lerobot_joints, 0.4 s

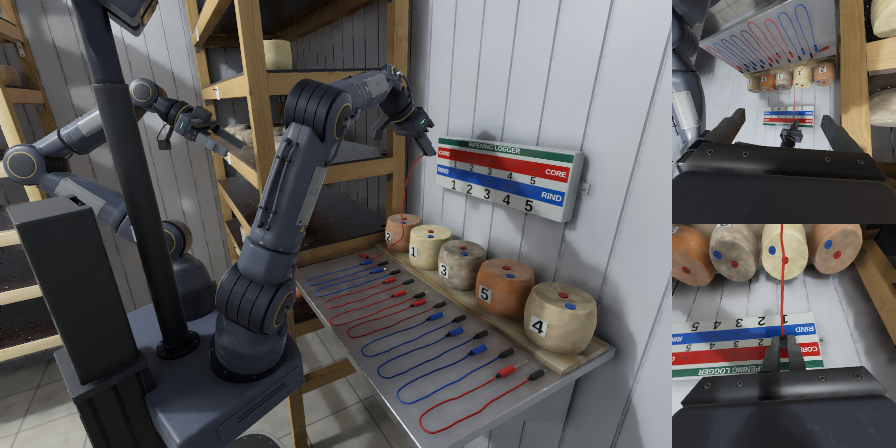R joints -22 25 -5 62 -42 67 40, 626 -223 1250, 60 -23 -77, 36 93 0, 10. L joints -31 -39 8 113 4 64 -17, 231 104 1292, 52 -63 -58, 77 64 0, 110. Torso joints 519. Base. Camera -213 -681 1404, 67 65 -36, 68 -73 -5
{"right_j1.pos": -21.9, "right_j2.pos": 25.4, "right_j3.pos": -4.9, "right_j4.pos": 61.9, "right_j5.pos": -41.9, "right_j6.pos": 66.9, "right_j7.pos": 39.9, "right_grip.pos": 9, "left_j1.pos": -31.0, "left_j2.pos": -38.8, "left_j3.pos": 8.5, "left_j4.pos": 113.5, "left_j5.pos": 4.0, "left_j6.pos": 64.1, "left_j7.pos": -17.1, "left_grip.pos": 100, "t1.pos": 519.0, "forward.pos": 0.0, "left.pos": 0.0, "turn_left.pos": 0.0}

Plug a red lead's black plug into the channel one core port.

{"right_j1.pos": -19.1, "right_j2.pos": 29.4, "right_j3.pos": -4.9, "right_j4.pos": 57.3, "right_j5.pos": -40.5, "right_j6.pos": 65.2, "right_j7.pos": 37.4, "right_grip.pos": 0, "left_j1.pos": -31.0, "left_j2.pos": -38.8, "left_j3.pos": 8.5, "left_j4.pos": 113.4, "left_j5.pos": 4.0, "left_j6.pos": 64.2, "left_j7.pos": -17.2, "left_grip.pos": 100, "t1.pos": 519.0, "forward.pos": -0.1, "left.pos": -0.1, "turn_left.pos": 0.0}
